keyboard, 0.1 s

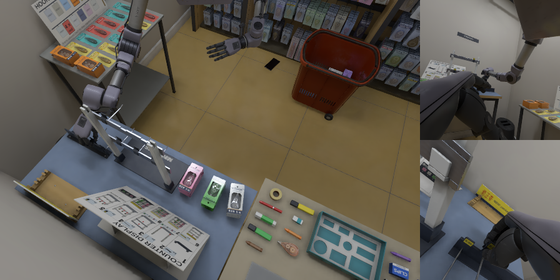R -528 990 535, -8 99 -9, -48 -12 -87, 8, tips 15 35 124, 21 57 126, 5 58 125, -12 42 57, -28 39 52. L 13 930 1055, -88 46 14, 38 50 78, 96, tips 15 12 123, 26 -105 124, 5 -106 125, -16 -106 122, -40 -102 103. Base. Camera 1072, -1 88 48, 100 1 0

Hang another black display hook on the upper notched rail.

R> d4 r15 w2 i1 e1 j1 x8
